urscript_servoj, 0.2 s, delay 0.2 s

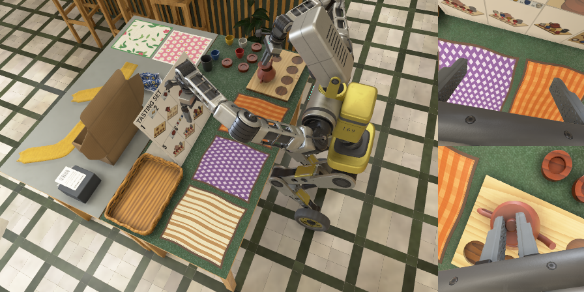R joints 134 64 -114 130 103 -72 31, 379 -193 128, 32 21 -93, 55 -84 0, 15. L joints 131 29 -122 64 125 -98 27, 520 238 220, 0 0 -100, 0 -100 0, 110. Torso joints 237. Base. Camera 34 868 1186, 29 -44 -85, -91 -40 -10
servoj([2.3398, 1.1171, -1.9883, 2.2639, 1.8026, -1.2535, 0.5327]) # right
rq_move(221) # right
servoj([2.2812, 0.5097, -2.1237, 1.1149, 2.1811, -1.7076, 0.4744]) # left
rq_move(0) # left
set_torso([0.237])
set_base([0.000, 0.000, 0.0000])

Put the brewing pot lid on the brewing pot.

servoj([2.3373, 1.1609, -1.9955, 2.3132, 1.7793, -1.2573, 0.5438]) # right
rq_move(232) # right
